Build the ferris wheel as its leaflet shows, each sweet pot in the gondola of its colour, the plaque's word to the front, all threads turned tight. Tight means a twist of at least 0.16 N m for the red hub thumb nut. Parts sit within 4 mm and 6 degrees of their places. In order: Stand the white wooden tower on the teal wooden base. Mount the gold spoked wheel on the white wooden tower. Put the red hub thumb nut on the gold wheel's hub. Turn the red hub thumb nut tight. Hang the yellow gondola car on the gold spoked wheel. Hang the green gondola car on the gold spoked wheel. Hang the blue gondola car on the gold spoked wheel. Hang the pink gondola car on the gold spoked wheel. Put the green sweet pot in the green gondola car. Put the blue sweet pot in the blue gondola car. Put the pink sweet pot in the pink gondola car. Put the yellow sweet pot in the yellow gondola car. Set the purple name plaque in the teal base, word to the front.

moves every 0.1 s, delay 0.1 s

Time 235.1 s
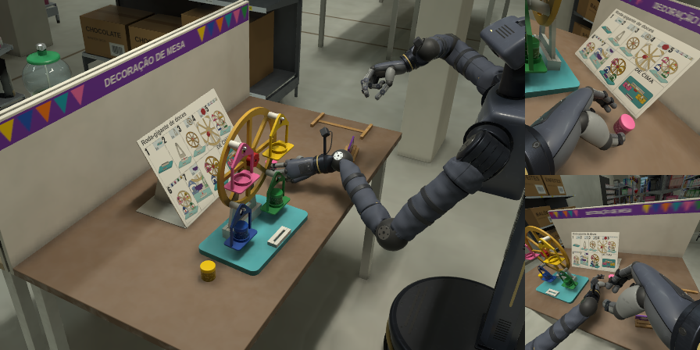C533 R586684656462573443412490547020t515529624i524564626m506564625r490540566l479539559e666674739 L515749652446543572581500559050t515486625i524421625m506421625r490459566l478461559e594750563

hold
hold
L498502502t500501500i500498500m500498500
L495504505
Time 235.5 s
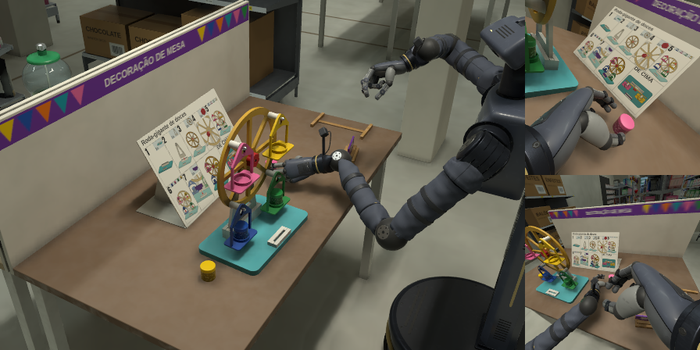C533 R586684656462573443412490547020t515529624i524564626m506564625r490540566l479539559e666674739 L514749653448544573581500558050t515486625i524421625m506421625r490459566l478461559e594750563

L493507509
L491508511499500501500
L490508512
L491508512
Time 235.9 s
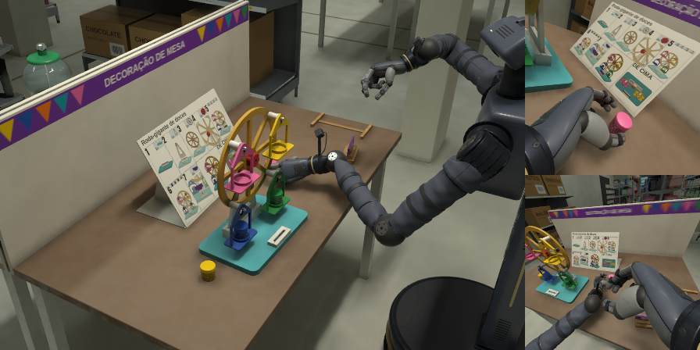C533 R586684656462573443412490547020t515529624i524564626m506564625r490540566l479539559e666674739 L511752657447544573581501558053t515487625i524419625m506419625r490459566l478461559e593750567

L493506511
L495504508
L497503504
L498501502
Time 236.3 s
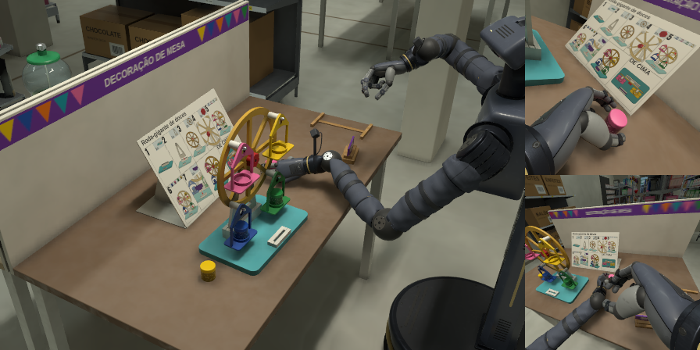C533 R586684656462573443412490547020t515529624i524564626m506564625r490540566l479539559e666674739 L508754661447544573581501558053t515487625i524419625m506419625r490459566l478461559e592748572

hold
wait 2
Lt500494500i500508500m500508500
Li500510500m500510500
Li500505500m500505500
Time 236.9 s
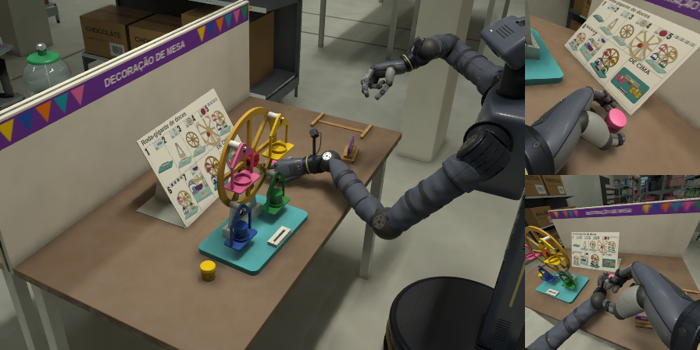C533 R586684656462573443412490547020t515529624i524564626m506564625r490540566l479539559e666674739 L508755661447544573581501558051t515486625i524420626m506420625r490459566l478461559e592748572

Lt500495500i500504500m500504500
Lt500496500
Lt500497499i500503499r500500499
Lt500491498i499505499m500504499r500500497l501500499
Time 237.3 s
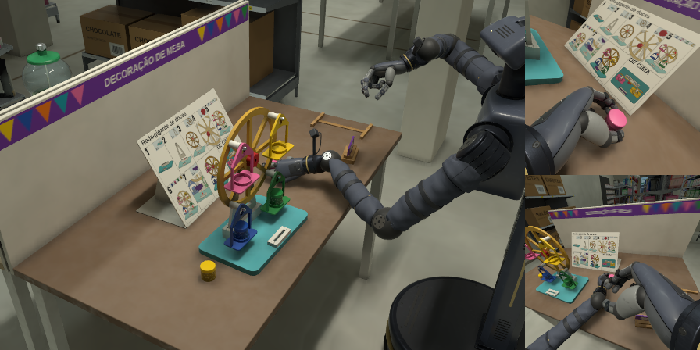C533 R586684656462573443412490547020t515529624i524564626m506564625r490540566l479539559e666674739 L508755661447544573581501558038t515480625i524428626m506428625r490459566l478461559e592748572

Lt501485497i499508498m500506498l501500497
Lt501485497m500506498r500500497
Lt501484497i499509499m500508498r500500497
L501495500r500500497l500500498
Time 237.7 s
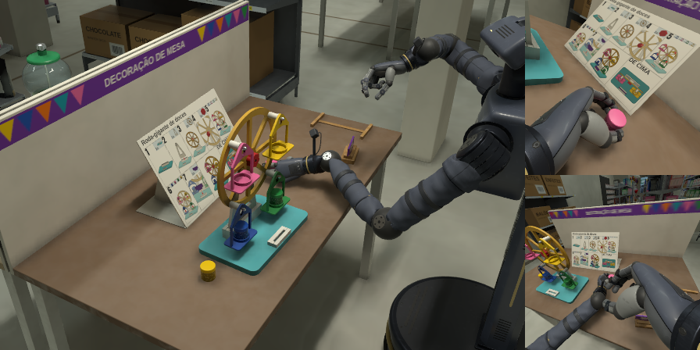C533 R586684656462573443412490547020t515529624i524564626m506564625r490540566l479539559e666674739 L508755661447544573581501558035t515479624i524429625m506429625r490460563l479461556e592748572

L501486500r500500497l500499498e495496499
L500478499t501486497m500507498r500500497l500499498e492494499
L500475499t501488498i500506499m500505499l500499498e493494501
L503475497500497500500t501491498i500505499m500504499r500499497l500499498e496496503
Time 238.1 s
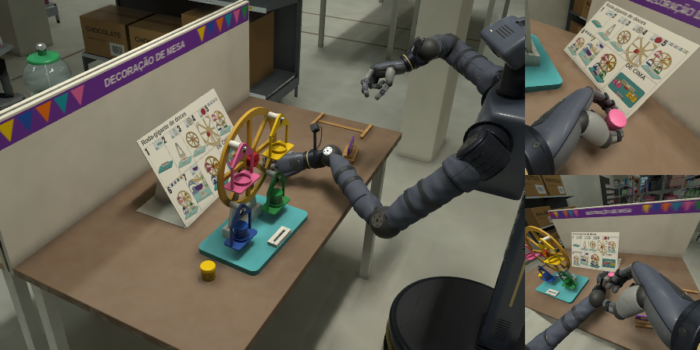C533 R586684656462573443412490547020t515529624i524564626m506564625r490540566l479539559e666674739 L508748661447544573581501558035t515479624i524429626m507429625r491460559l479460554e591747572

L509474494500494500500t501492499i500504499m499503499l500499498e499498505
L519476486500491500500t501494499e504503502
L529480476500489500500i499503499m500503499r499499500e510509496
L533483467499488500500t501493499e512512490
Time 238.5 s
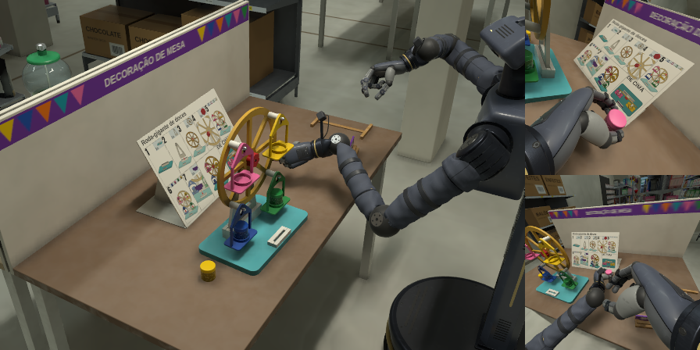C533 R586684656462572443412490547020t515529624i524564626m506564625r490540566l479539559e666674739 L513738656440544567575501566036t515480624i524429626m506429625r491459557l478459552e590746573

L532485460499488500500t501490498i499504499e512512486
L529487456500489500500t501488498i499506499m500504499r500499499e512510482
L525487454500490500500t502487498m499505499e510509479
L520487452499491500500t502487498i500507499m499506499e508506476
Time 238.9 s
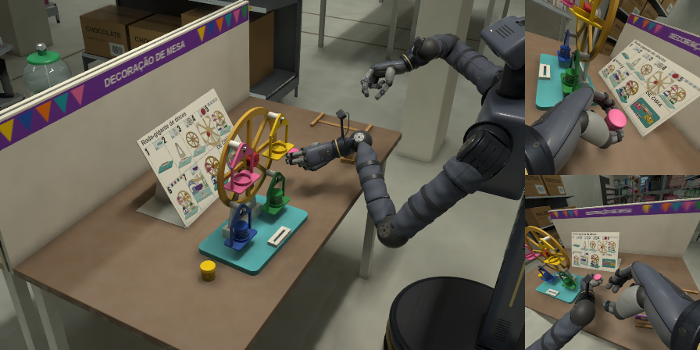C533 R586684656462572443412490547020t515529624i524564626m506564625r490540566l479539559e666674739 L527731639430544556563501578035t515480624i523429625m507429625r490458557l478459552e596751567

L516486450499492500500l500500499e506504474
L511485448500492500500t501488498e504501471
L506485448500493500500t500490498i499506499m500504498r500499499e502499469
L501484448500494500500t500492499i499505499m500503499e501496468
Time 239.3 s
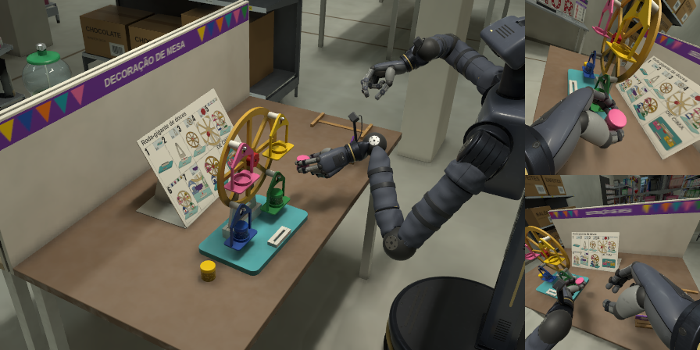C533 R586684656462572443412490547020t515529624i524564626m506564625r490540566l479539559e666674739 L533725617424545548554501584035t516480624i524429626m506429625r490457556l478459551e598753556

L497483448499495500500t500493499i499504499e500494466
L494481449499496500500r500500501l501500501e500491466
L490480450500497500500m500503499r500501501e500489466
L487479451t501491498e500488466
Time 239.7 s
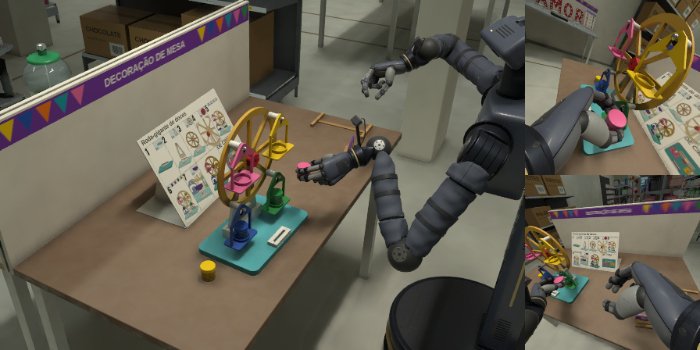C533 R586684656462572443412490547020t515529624i524564626m506564625r490540566l479539559e666674739 L531717595422545543548502588036t515480624i523429625m506429625r490457556l478459551e599750541

L485479452500498500500e501487467
L483478453t501490498i500505499m500504499r500500499e501485469
L482477454t501488498i500506499m500505499l500500499e502484471
L480476455t501486497i499508498m500506498e501485474
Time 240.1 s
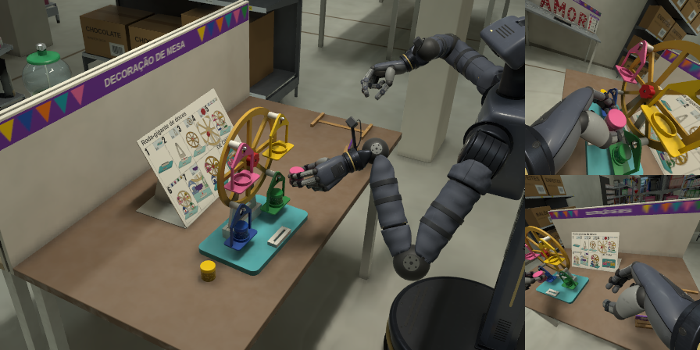C533 R586684656462572443412490547020t515529624i524564626m506564625r490540566l479539559e666674739 L524708574421545541547501588036t515480624i524429625m506429625r490457557l479459552e599745527

L478475456500500501500e500485478
L477474458m500507498r499499499e498485481
L475474460501501501500e496483484
L475475464501502501500t501485497
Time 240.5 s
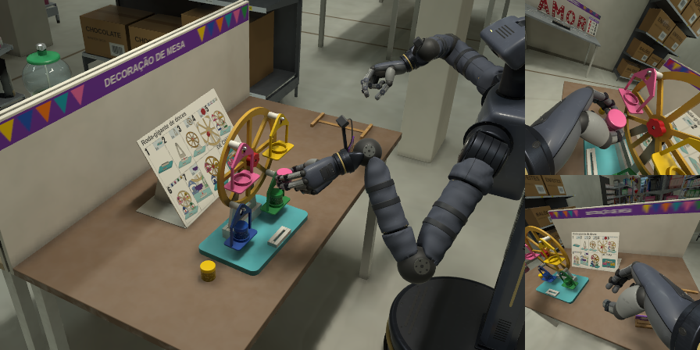C533 R586684656462573443412490547020t515529624i524564626m506564625r490540566l479539559e666675739 L515697555421544542547501588035t515480624i523430625m506430625r490457556l478459551e599738517

L477477471
L481482481500501500500
L484489491500501500500
L488494497500501500500
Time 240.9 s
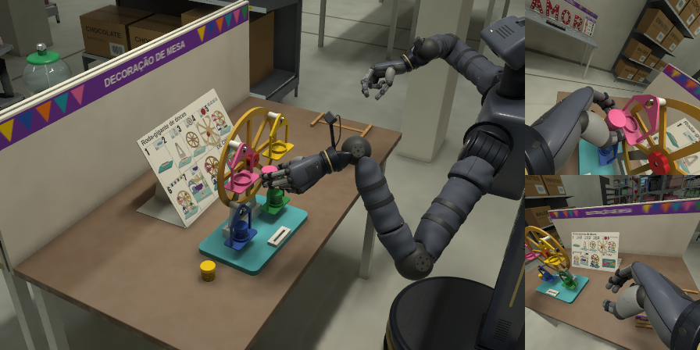C533 R586684656462573443412490547020t515529624i524564626m506564625r490540566l479539559e666674739 L505689544422544545550501587035t515480624i523430625m506430625r490457556l478459551e596731513

L492497500
L496499501
L499500501500500501500
Lt500486498i500507499
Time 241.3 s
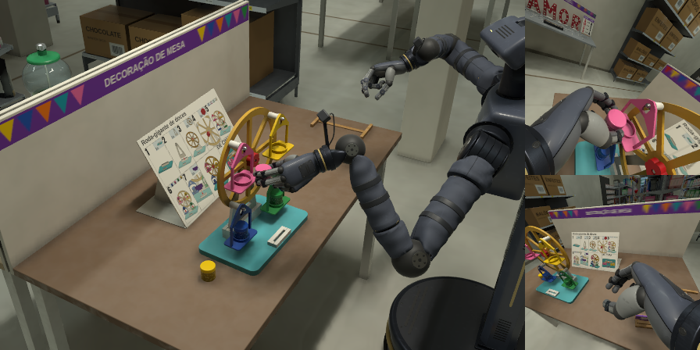C533 R586684656462573443412490547020t515529624i524564626m506564625r490540566l479539559e666674739 L502688544422544545551501586035t515480624i523430625m506430625r490457556l478459551e594729513

hold
hold
L495501504500500499500t501487498i499506499m500505498
L489503507t501490498i499505499m500504499
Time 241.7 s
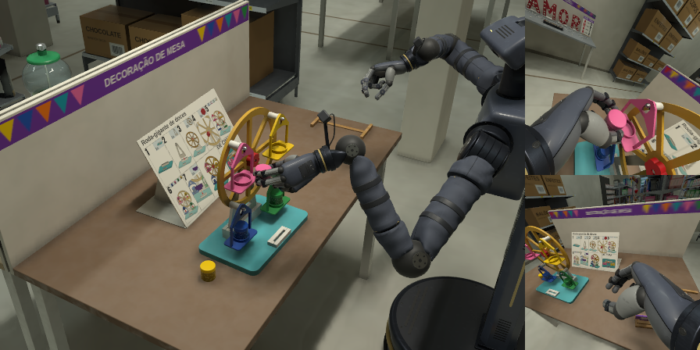C533 R586684656462573443412490547020t515529624i524564626m506564625r490540566l479539559e666674739 L502688544422544545551501586035t514480624i524430625m506430625r490457556l478459551e594730513

L486502508t501492499i499504499e492494504
L486501508501500499500t501493499i500503499m500503499r500500501l500500501e491494504
L487500508r500501501
L487499508500500500500t501493499r500501502l501500502
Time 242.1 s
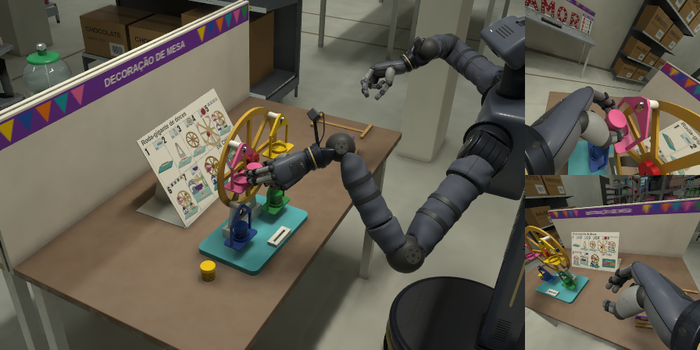C533 R586684656462573443412490547020t515529624i524564626m506564625r490540566l479539559e666674739 L496689548423545545551500586036t515480625i524430625m506429625r490457556l478459551e590728515

L486499508t501491499i499504500m500504499l501500501
L487500508t501489498i499505499r500499500
L490504507m500505499r500499499l500500499
L493507504t501490498
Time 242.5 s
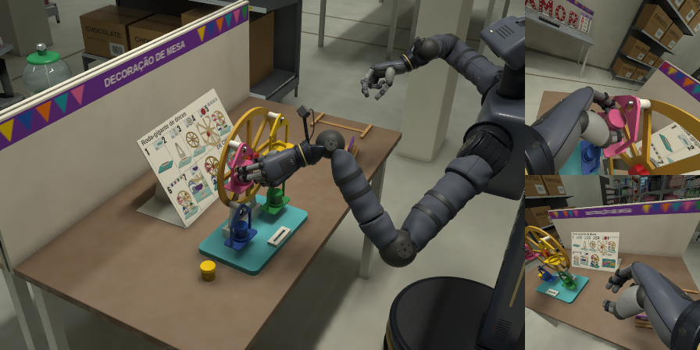C533 R586684656462573443412490547020t515529624i524564626m506564625r490540566l479539559e666674739 L490689551423545545551500586035t515480625i524429625m507429625r490457557l478459552e586726519

L497508502t501491499m499504499r500500499
L500506501
L501503500r500500499
hold
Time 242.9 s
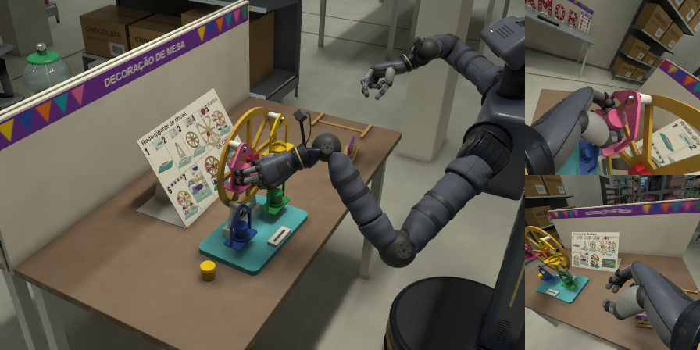C533 R586684656462573443412490547020t515529624i524564626m506564625r490540566l479539559e666675739 L489692552423545545551500586036t515480625i524430625m506429625r490457557l478459551e587728520

L500500500
Lt501492499i500504500
Lt501494499i500503500m500503499
Lt500498500i500501500m500501500
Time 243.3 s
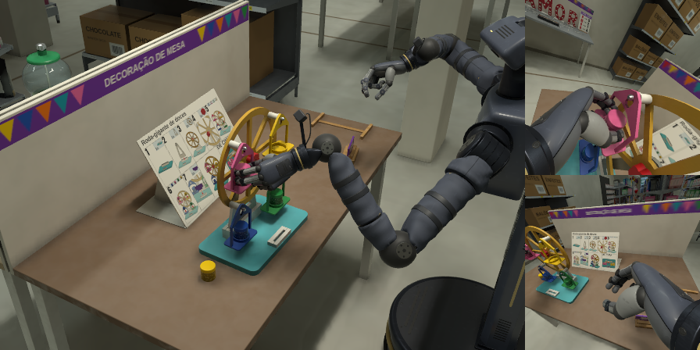C533 R586684656462573443412490547020t515529624i524564626m506564625r490540566l479539559e666675739 L489692552423545545551500586036t515480625i524429625m506429625r490457556l478459551e587728520

Lt500501500i500499500m500499500
Lt500502500i500498500m500498500
Lt500503500i500497500m500496500
Lt500504500i500496500m500495500
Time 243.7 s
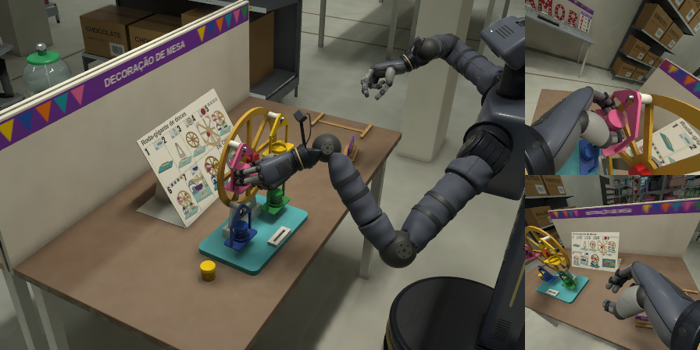C533 R586684656462573443412490547020t515529624i524564626m506564625r490540566l479539559e666675739 L489692552423545545551500586039t515482625i524428626m506428625r490457556l478459551e587728520

Lt500504500i500494500m500494500r500502503l500500503
Lr500503504l500501503
Li500496500r500501505l501502506
Lr500501503
